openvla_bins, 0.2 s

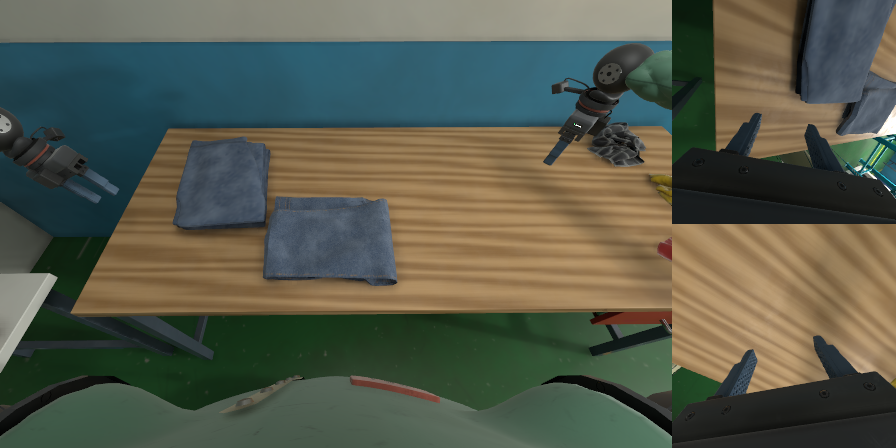R 573 -188 736, 0 58 81, 71 -58 41, 79. L -570 -74 693, 43 52 74, 91 -24 -35, 61. Base. Head 0 54. Camera 1496, 0 -58 -82

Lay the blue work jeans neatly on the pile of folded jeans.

128 128 128 128 128 128 183 128 128 128 128 128 128 142 137 169 128 128 128
